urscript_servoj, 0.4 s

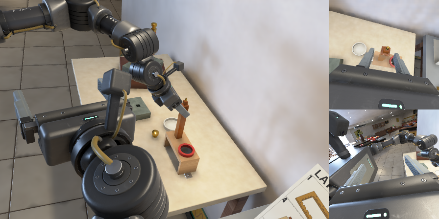R joints 63 56 -18 132 -38 42 -68, 339 -155 1314, -19 98 -7, 98 19 -5, 110. L joints 97 19 -100 86 -64 -32 -28, 717 134 1006, 68 0 -73, -1 -100 0, 55. Torso joints 731. Base. Camera 323 -519 1567, 36 71 -61, 92 -36 13
servoj([1.0915, 0.9724, -0.3102, 2.3003, -0.6689, 0.7337, -1.1862]) # right
rq_move(0) # right
servoj([1.6986, 0.3275, -1.7490, 1.5026, -1.1220, -0.5520, -0.4803]) # left
rq_move(127) # left
set_torso([0.731])
set_base([0.000, 0.000, 0.0000])

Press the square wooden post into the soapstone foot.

servoj([1.0917, 0.9722, -0.3097, 2.3017, -0.6683, 0.7329, -1.1848]) # right
servoj([1.6537, 0.3082, -1.7698, 1.4019, -1.0283, -0.5487, -0.5770]) # left
set_base([0.000, 0.000, -0.0003])
